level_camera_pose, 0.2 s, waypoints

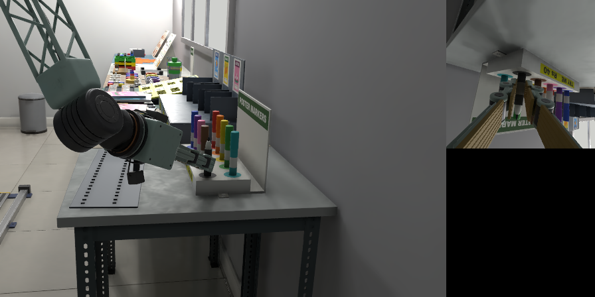R -34 314 992, 54 42 73, -80 0 60, 16. Base. Camera 388, 1 27 96, 100 -4 0
R491579498554542573420500560016 B500500500

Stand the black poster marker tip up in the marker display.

R491579498554543572420500560032
